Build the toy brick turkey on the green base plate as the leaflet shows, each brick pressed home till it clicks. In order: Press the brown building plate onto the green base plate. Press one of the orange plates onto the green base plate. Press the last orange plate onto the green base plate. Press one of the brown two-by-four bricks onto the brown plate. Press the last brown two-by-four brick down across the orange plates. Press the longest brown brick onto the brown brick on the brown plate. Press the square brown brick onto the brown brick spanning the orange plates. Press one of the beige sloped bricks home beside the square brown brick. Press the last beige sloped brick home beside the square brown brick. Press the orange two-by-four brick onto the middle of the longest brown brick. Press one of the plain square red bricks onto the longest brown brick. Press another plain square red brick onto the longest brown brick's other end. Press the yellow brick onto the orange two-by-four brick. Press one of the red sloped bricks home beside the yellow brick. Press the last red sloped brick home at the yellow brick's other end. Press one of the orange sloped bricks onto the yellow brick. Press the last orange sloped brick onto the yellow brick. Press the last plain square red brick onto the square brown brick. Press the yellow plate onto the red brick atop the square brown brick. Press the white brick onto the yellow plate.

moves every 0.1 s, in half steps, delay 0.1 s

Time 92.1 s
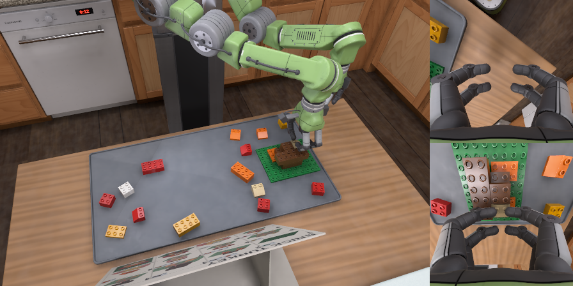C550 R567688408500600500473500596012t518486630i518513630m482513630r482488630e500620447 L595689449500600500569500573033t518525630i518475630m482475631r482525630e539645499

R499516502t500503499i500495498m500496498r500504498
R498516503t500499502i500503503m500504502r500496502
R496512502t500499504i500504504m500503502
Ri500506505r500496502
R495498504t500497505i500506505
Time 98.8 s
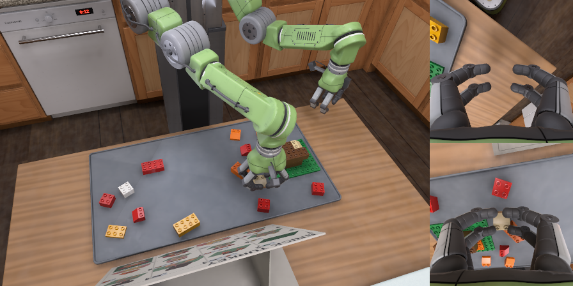C550 R535687373500600500401500490006t518487628i518509627m482518631r482483631e484618431 L595689449500600500569500573033t518525630i518475630m482475631r482525630e539645499

R521464564502584501500m500496500r500503500
R522472567502590501500
R523482568502590501500m500496499r500504499
R522490567502590501500m500496498
R521496564500588500500m500495498
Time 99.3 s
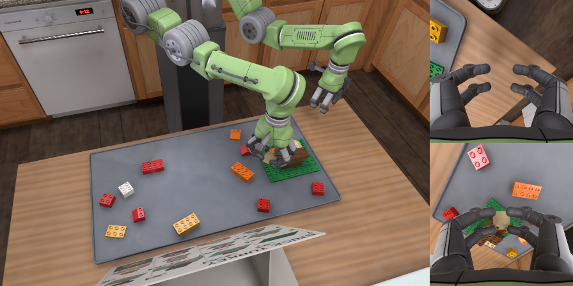C550 R540680389500600500420500560015t518484631i518515630m482517632r482482632e483623441 L595689449500600500569500573033t518525630i518475630m482475631r482525630e539645499

R521502561500582500500r500505498
R517508556502572501500
R512510540502552501500m500494497r500506497
R506510522501530498500
R501506511501514498500
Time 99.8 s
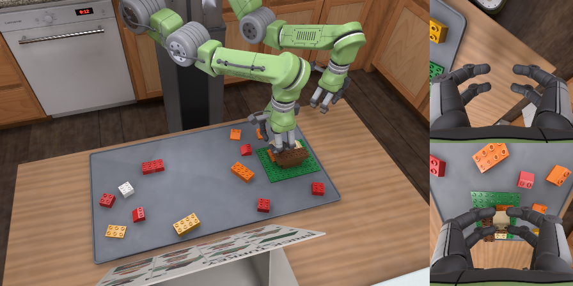C550 R545681402500600500469500595015t518484631i518515630m482517632r482482632e484629448 L595689450500600500569500573033t518525630i518475630m482475631r482525630e539645499

Rm500493496r500507496
hold
Rr500508496
R499500502r500508496
R499512502m500492496
R502524501500502500500m500492495r500509495
